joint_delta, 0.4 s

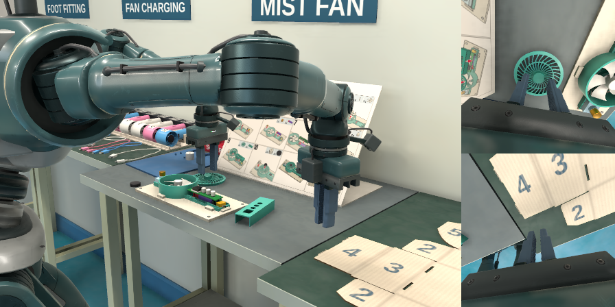R joints 106 64 -118 104 -86 76 -144, 439 -339 98, 0 0 -100, 3 -100 0, 10. L joints 94 40 -114 94 -88 68 -21, 481 204 38, 0 0 -100, -96 -27 0, 34. Torso joints 371. Base. Camera -109 -980 452, 47 84 -27, 87 -49 0

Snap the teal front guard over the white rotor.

L491496498497493492504500 B500500500
